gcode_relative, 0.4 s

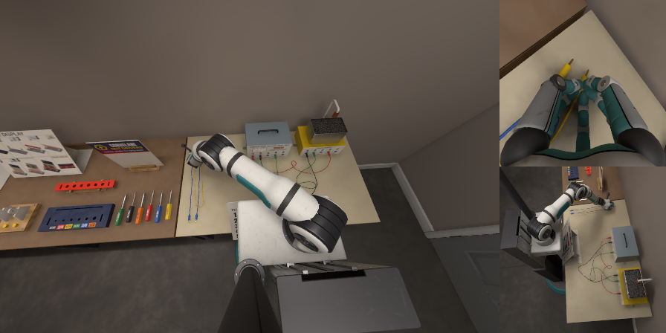R 631 492 821, 67 17 -72, 1 -98 -22, 7, tips 0 -12 145, 11 -4 145, 7 9 145, -6 11 146, -12 -6 146. Base. Camera 6 186 1792, 45 -3 -89, -7 -100 0

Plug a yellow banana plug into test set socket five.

G91 G1 X0.0 Y-0.5 Z8.2 A0.0 B0.0 C0.0 S0.0
